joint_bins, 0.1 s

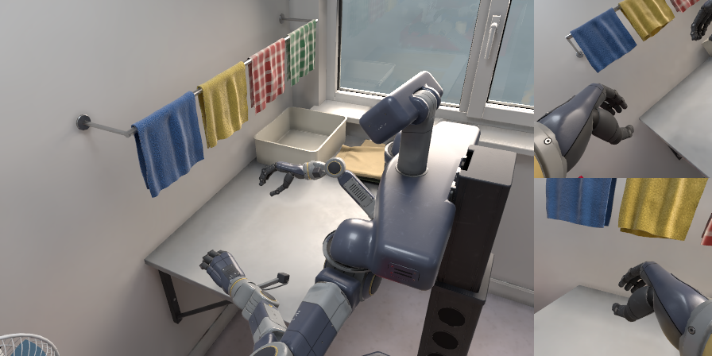R joints 59 12 -45 118 47 -55 -1, 520 -178 971, 53 52 -68, 81 -8 57, 35, tips 15 22 125, 21 72 125, 4 72 125, -13 73 122, -27 75 109. L joints 83 92 -127 126 -63 -31 139, 463 193 952, 64 -30 -71, -64 30 -71, 35, tips 15 -22 124, 21 -72 125, 4 -72 126, -13 -72 122, -28 -74 109. Torso joints 520. Base. Camera -112 825 1808, 44 -70 -56, -87 -49 -7

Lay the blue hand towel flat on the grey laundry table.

126 136 122 125 122 134 154 93 128 128 128 128 128 128 128 128 128 128 128 128 128 128 128 128 129 128 128 129 128 128 91 128 128 128 128 128 128 128 128 128 128 128 128 128 128 128 127 128 128 128
